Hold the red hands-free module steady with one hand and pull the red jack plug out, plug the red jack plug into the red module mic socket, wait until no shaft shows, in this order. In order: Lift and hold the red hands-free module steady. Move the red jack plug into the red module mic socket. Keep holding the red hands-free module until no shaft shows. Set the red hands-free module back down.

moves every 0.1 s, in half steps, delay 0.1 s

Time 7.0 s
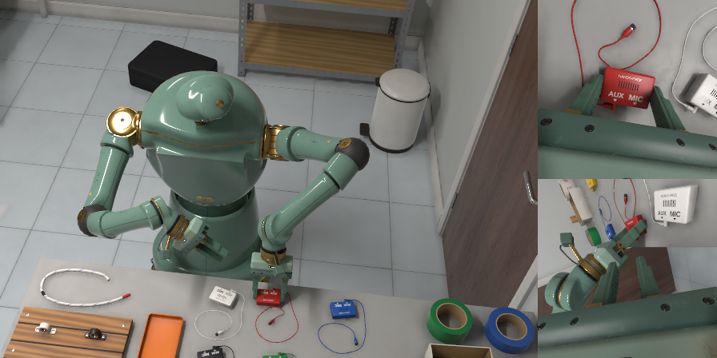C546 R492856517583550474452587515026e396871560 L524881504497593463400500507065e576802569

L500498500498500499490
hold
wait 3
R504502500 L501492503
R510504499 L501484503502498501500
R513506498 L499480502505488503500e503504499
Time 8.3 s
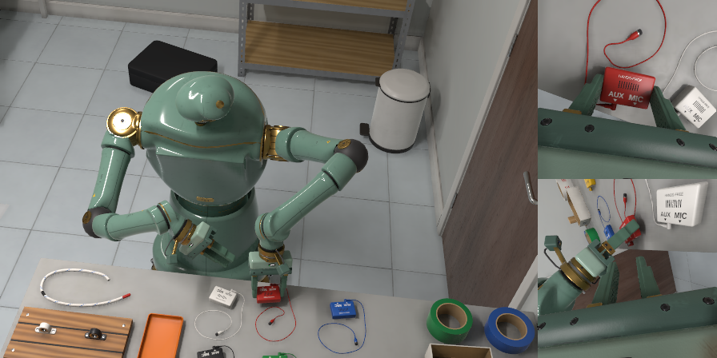C546 R497859516583550474452587515026e400872560 L523876505500595470401495484065e575803567

R519512496 L494492501519450512500e491512485
R518512494 L493492503519448512500e486508484
R517510496 L492492502519448512500e483504485
R518508497 L493494503518448513500e487502490
R518510497 L493496503518450513500
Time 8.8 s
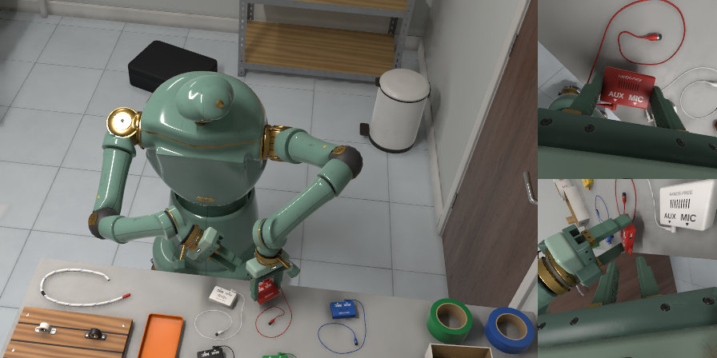C546 R502862514583550474452587515026e404873560 L521874505499599487422491439065e571805563

R519512496 L493496503517452511500
R518510497 L493496503515454510500
R517508496 L493496503515458510500e501516491
R514506497 L494498501514464508500
R510504499 L497500501509472508500
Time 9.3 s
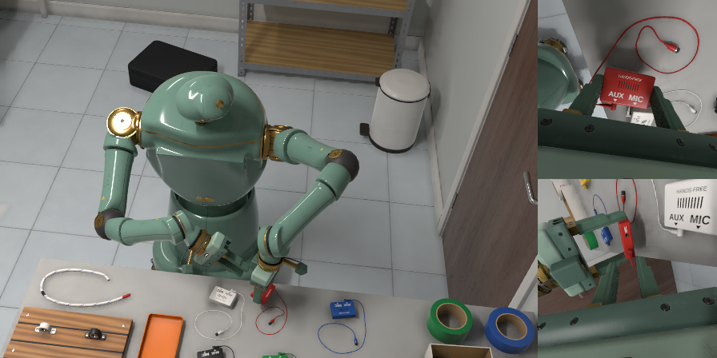C546 R508866513583550474452587515026e409874560 L519873505490599502460498408065e569808560

R504502500 L498498503504484505500
L499498502502494501500
hold
hold
R510514495 L501498503
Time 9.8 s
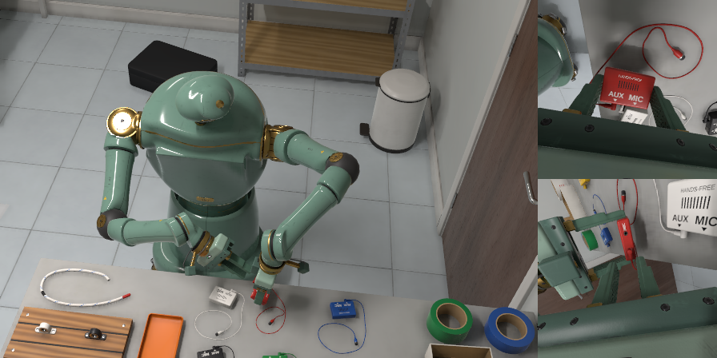C546 R509866513583550474452587515026e410874560 L518873505487599504471500404065e569808560

R522526488500498500494
R524524489
R519514493
R513506498
R507502500
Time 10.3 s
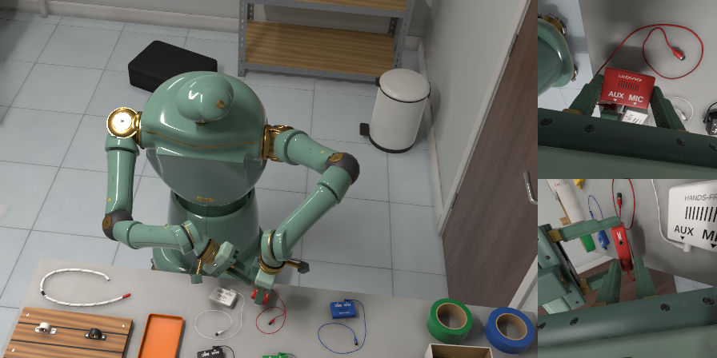C546 R513872510583550475452586515020e414875560 L518873505487599504470500404065e569808560

hold
hold
R499498502498500499480
hold
hold
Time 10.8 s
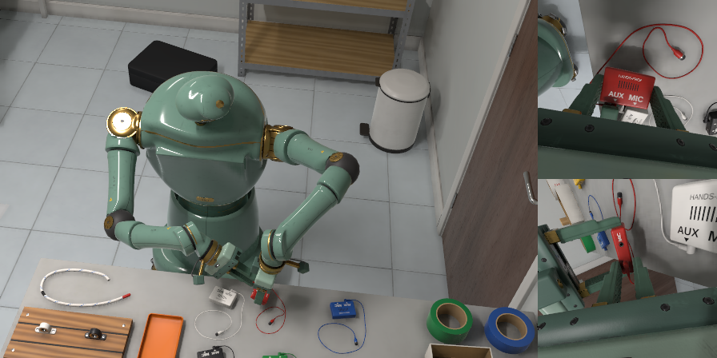C546 R514872510583550475452587514007e414875560 L518873505487599504470500404065e569808560

hold
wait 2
R494496501
R491494504
R484490507
R481488507
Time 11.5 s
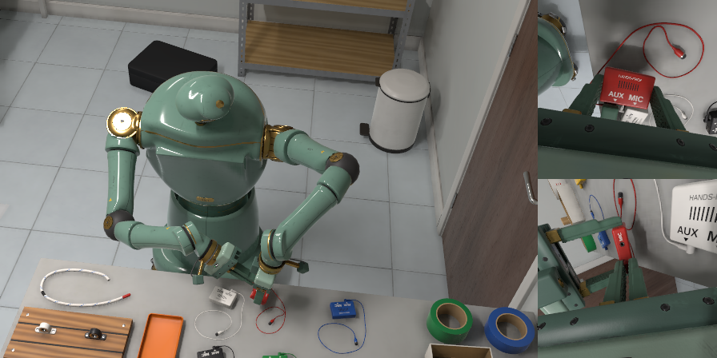C546 R514871510583549475453587514006e414875560 L518873506486599504470500404065e569808560

R480488506
R482488506
R488490497
R491494488
R492498479
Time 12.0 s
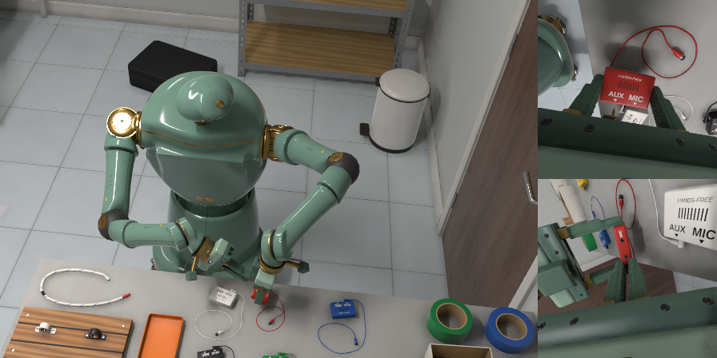C546 R509869510583550475452587514006e410874560 L518873505487599504470500404065e569808560

R495500474
R498500480
R500498488500502500500
hold
hold
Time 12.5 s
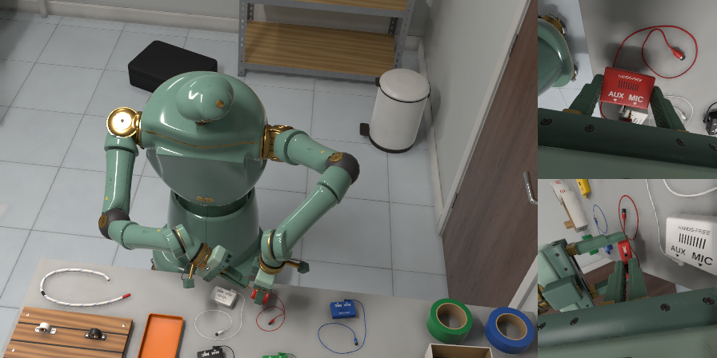C546 R508869505583550475452587515006e411873559 L518873505487599504470500404065e569808560

hold
R503502499
R506502499
R507502500
R510502499
R510504499
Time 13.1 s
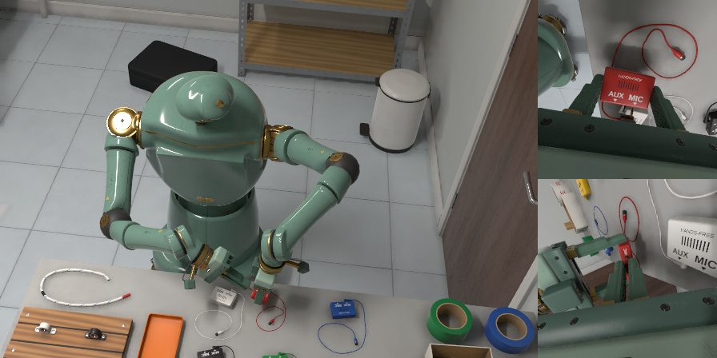C546 R509870505583550475452587515006e412873559 L518873505487599504470500404065e569808560

R510504499
R507502500
hold
hold
R508502498
